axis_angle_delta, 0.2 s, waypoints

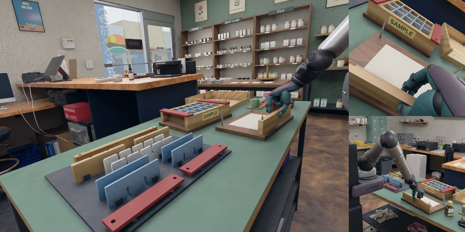R 344 -232 64, 3 15 -99, 99 -13 1, 14, tips 15 33 124, 24 62 125, 6 62 125, -10 43 57, -21 41 54. Base. Camera 178 621 291, 62 -74 -26, -78 -63 -8

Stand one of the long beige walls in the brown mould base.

position: 0.0 0.0 0.0; gripper: 1.3; thumb: 0.0 -0.1 0.0; index: 0.0 0.1 0.0; middle: 0.0 0.1 0.0; ring: -0.1 -0.1 -0.1; little: 0.1 0.0 0.0
base: 0.0 0.0 0.0
